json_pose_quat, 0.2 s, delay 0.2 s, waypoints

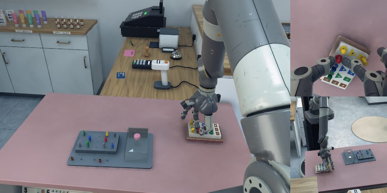R 595 -154 58, 0 0 -100, 100 7 0, 12, tips 0 -19 176, 30 94 176, 0 16 178, -30 103 173. Base. Camera -74 253 697, 81 -21 -55, -24 -97 1
{"arm": {"position": [0.595, -0.154, 0.058], "rotation": [0.002, -0.682, -0.731, 0.000], "gripper": 0.012, "thumb": [0.000, -0.019, 0.176], "index": [0.030, 0.094, 0.176], "middle": [0.000, 0.016, 0.178], "ring": [-0.030, 0.103, 0.173]}, "base": [0.000, 0.000, 0.000]}

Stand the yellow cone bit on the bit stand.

{"arm": {"position": [0.595, -0.154, 0.060], "rotation": [0.001, -0.686, -0.728, 0.001], "gripper": 0.015, "thumb": [0.000, -0.020, 0.176], "index": [0.030, 0.115, 0.164], "middle": [0.000, 0.018, 0.178], "ring": [-0.030, 0.117, 0.164]}}
